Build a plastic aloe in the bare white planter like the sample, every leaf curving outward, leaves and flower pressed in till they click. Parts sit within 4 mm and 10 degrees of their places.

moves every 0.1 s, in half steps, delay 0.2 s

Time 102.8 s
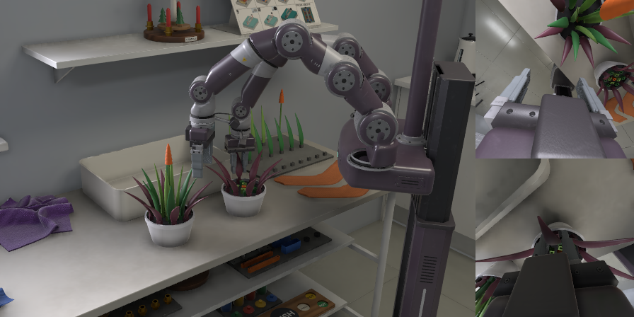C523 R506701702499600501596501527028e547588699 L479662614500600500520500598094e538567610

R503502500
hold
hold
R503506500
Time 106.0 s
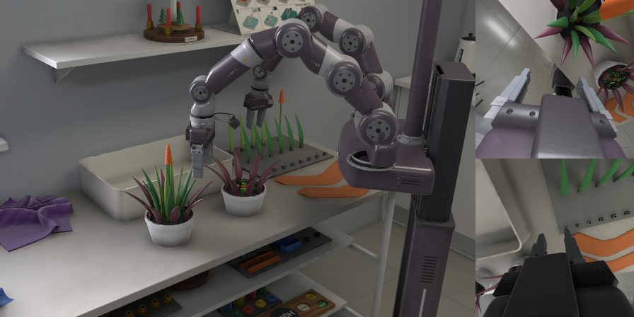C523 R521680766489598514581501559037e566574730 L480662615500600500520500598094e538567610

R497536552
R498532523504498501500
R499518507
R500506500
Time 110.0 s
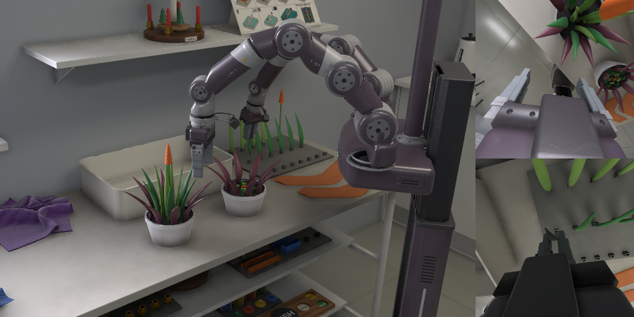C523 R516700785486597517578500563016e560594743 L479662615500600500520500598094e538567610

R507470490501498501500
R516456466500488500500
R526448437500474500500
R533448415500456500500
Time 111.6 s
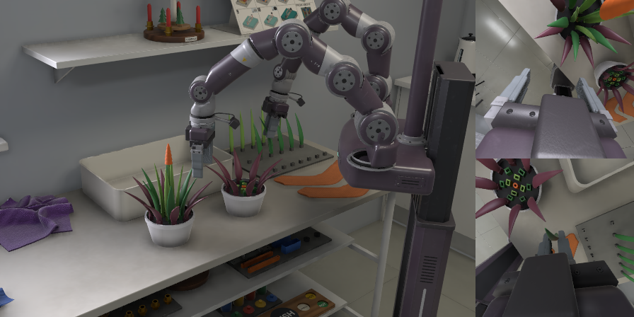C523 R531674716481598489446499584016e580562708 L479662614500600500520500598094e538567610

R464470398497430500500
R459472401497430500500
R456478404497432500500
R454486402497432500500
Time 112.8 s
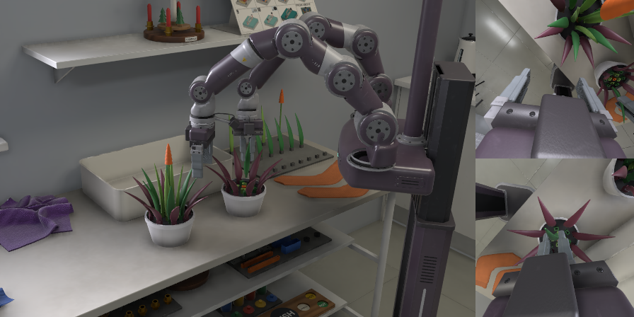C523 R513680672503597478401499486017e560575690 L479662614500600500520500598094e538567610

R503506500
hold
R501500501
hold
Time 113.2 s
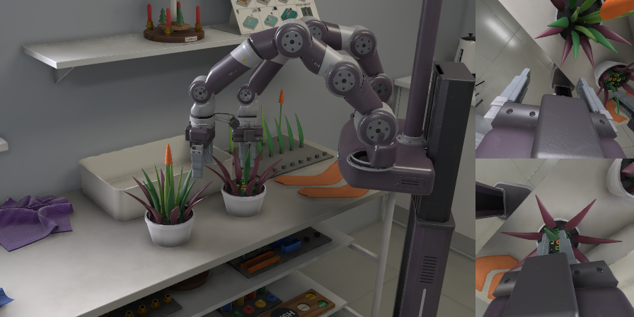C523 R513683672502597478401499486020e559577690 L479662614500600500520500598094e538567610

hold
hold
hold
R503498503
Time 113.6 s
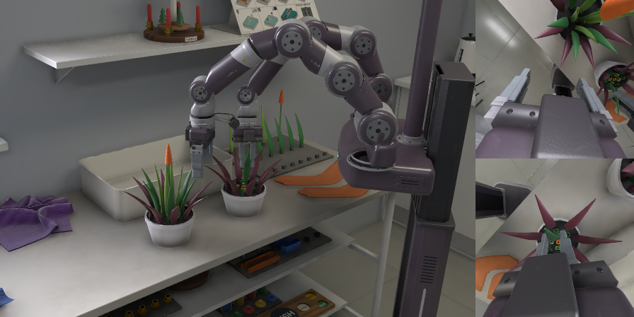C523 R513683672502597478401499486022e559577690 L479662614500600500520500598094e538567610

hold
hold
hold
R503512497
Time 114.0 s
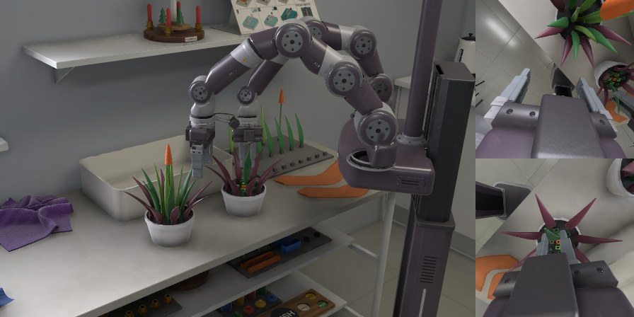C523 R513683672502597478401499486022e559577690 L479662614500600500520500598094e538567610

R504526496
R503532497501500501500
R503528500
R503522500
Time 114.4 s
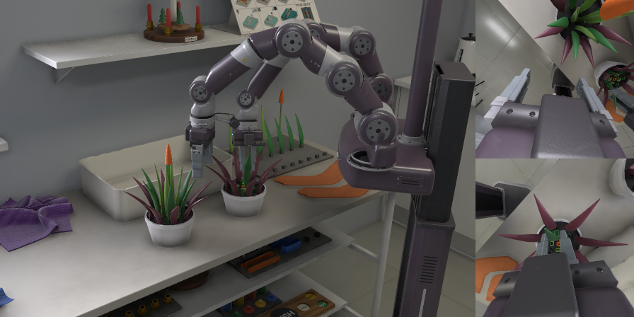C523 R513688672502598478401499486022e557580689 L479662614500600500520500598094e538567610

R503514500
hold
hold
hold
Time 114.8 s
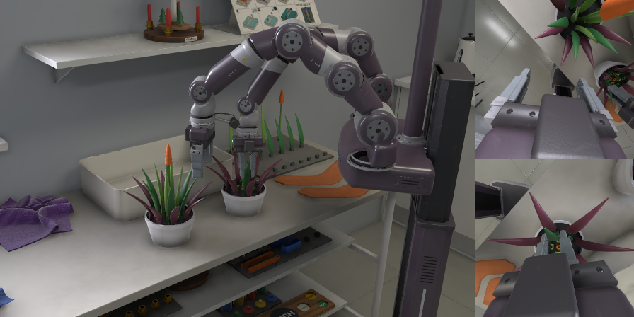C523 R513692672502598479401499486022e556582689 L479662614500600500520500598094e538567610

R501504501
R501512501
R501514501
R503514500
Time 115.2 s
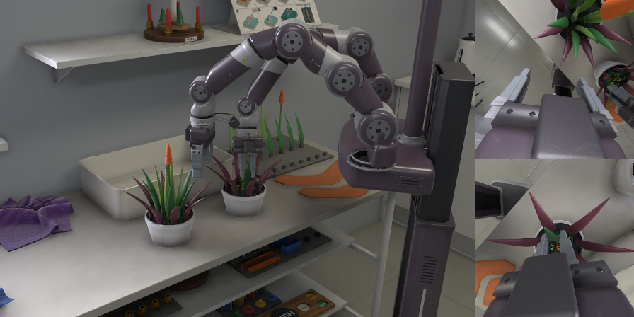C523 R513693672502598478401499486022e555583689 L479662614500600500520500598094e538567610

R503516500
hold
hold
R503508500
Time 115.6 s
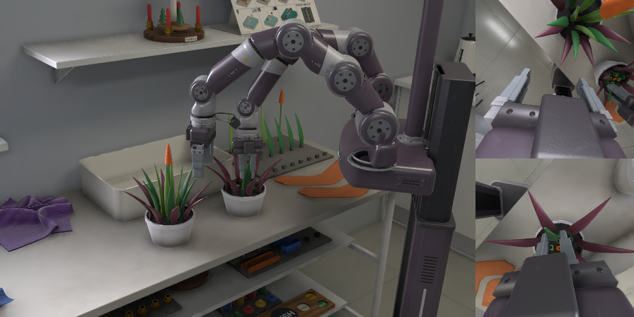C523 R513693672502598478401499486022e555584689 L480662614500600500520500598094e537567610

R503500500500500500511
R503498500
hold
hold
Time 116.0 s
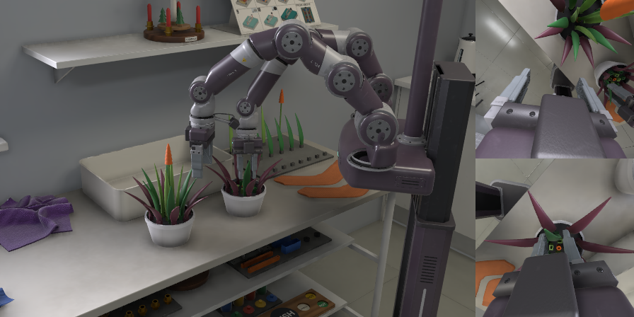C523 R513693672502598478401499486033e555584689 L479662614500600500520500598094e538567610

R504494501
R501484501
R502470504500502500500
R512460519500512500500
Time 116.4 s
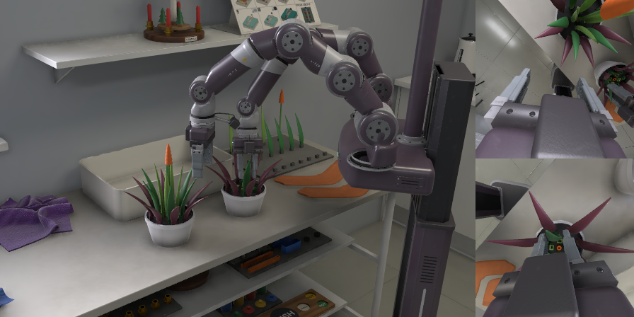C523 R513692672502598478401499486033e556582689 L479662614500600500520500598094e538567610

R525456540500522500500
R539460564500540500500
R549470585500558500500
R554482594501568499500
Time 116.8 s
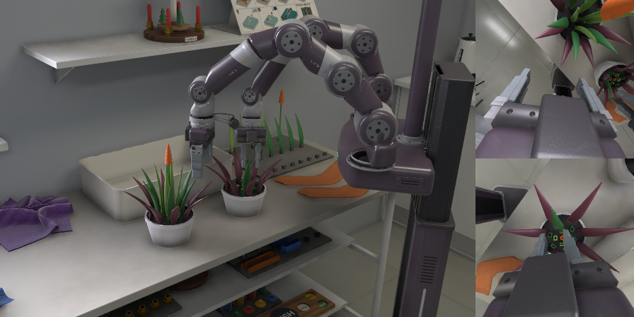C523 R518683680498598478400498504033e563574694 L479662614500600500520500598094e538567610

R555488596501570499500
R555492596501570499500
R551494597501570499500
R547496602501570499500
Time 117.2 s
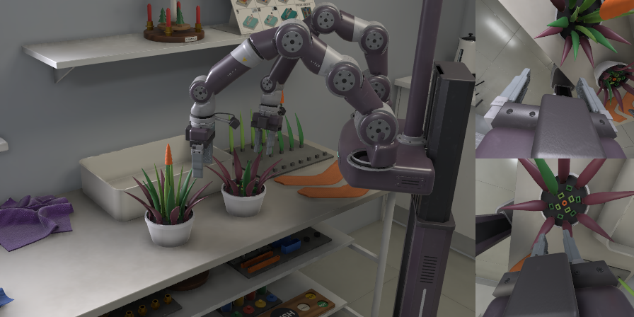C523 R529680700487597482415499553033e574566704 L479662614500600500520500598094e538567610

R543496606501572499503
R535496609501572499500
R526496610501572499500
R518494613501574499500
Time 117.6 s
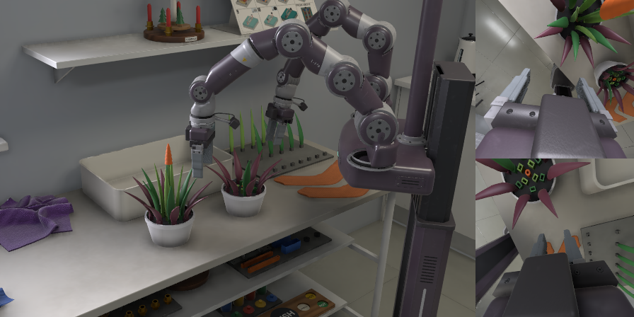C523 R538679723480597490454499589036e581564713 L480662614500600500520500598094e538567610

R511496611501572499500
R504496613501572499500
R495496613501572499500
R490498614501574499500
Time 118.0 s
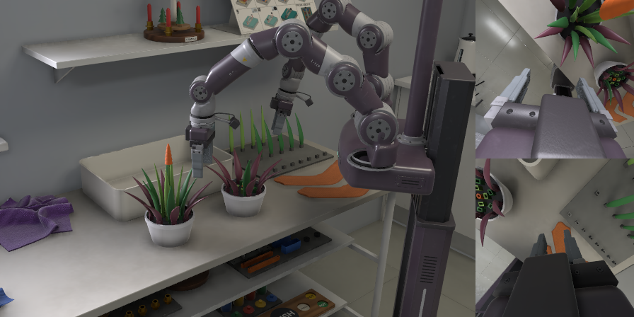C523 R540678747478598501507500600036e581563723 L479662615500600500520500598094e538567610

R487500611501572499500
R482504610503570500500
R482514610503568500500
R482530595501554501500
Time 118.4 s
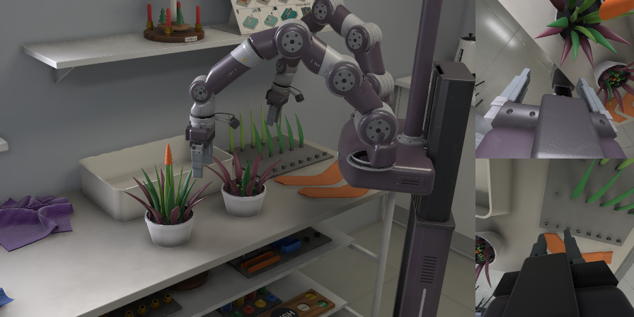C523 R537678768482598510551501586036e578566732 L479662615500600500520500598094e538567610

R483542577501536501500
R487540549
R492532520503504500500
R496518504
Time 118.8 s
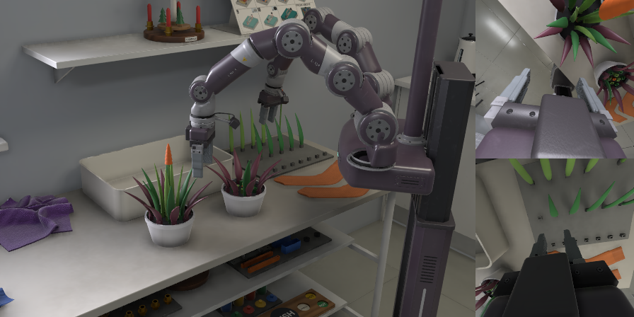C523 R533686788487598515578501563036e572579744 L479662615500600500520500598094e538567610

hold
hold
hold
hold
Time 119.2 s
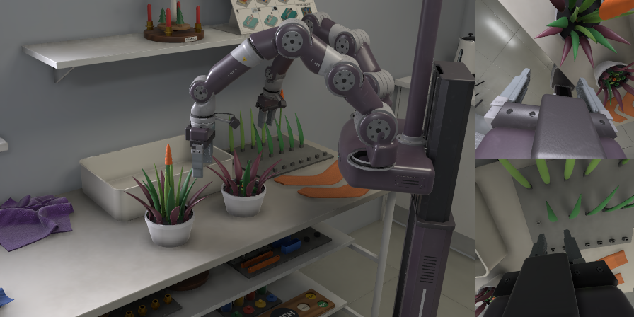C523 R532688789487598516578500563036e570581745 L480662615500600500520500598094e538567610

hold
hold
hold
R500498497
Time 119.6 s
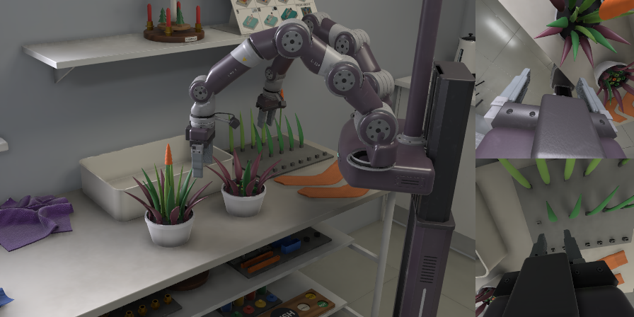C523 R532688789487598516578500563036e570581745 L479662615500600500520500598094e538567610

hold
hold
hold
R500510500
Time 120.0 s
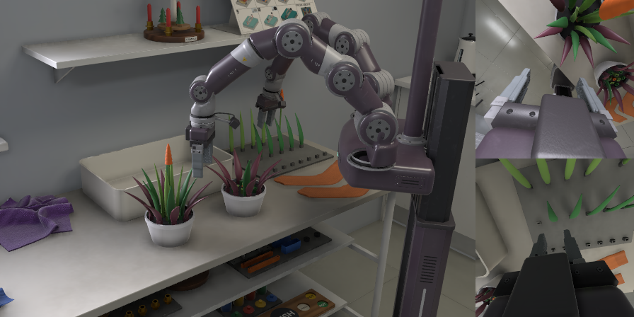C523 R532689789487598516578500563036e570581745 L479662615500600500520500598094e538567610

R496524504
R491546513
R486564517
R486570517
